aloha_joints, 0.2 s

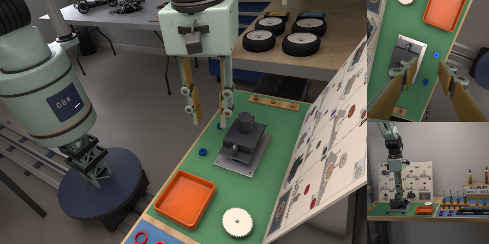R joints 0 39 105 0 36 -102, 788 -7 130, 1 0 -100, -98 -21 -1, 50. Torso joints 167. Camera 998 -371 475, -48 60 -65, 84 51 -15
[0.008, 0.678, 1.833, -0.005, 0.623, -1.785, 0.29, 0.167]

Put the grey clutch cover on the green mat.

[-0.023, 0.705, 1.713, 0.005, 0.726, -1.570, 0.29, 0.167]
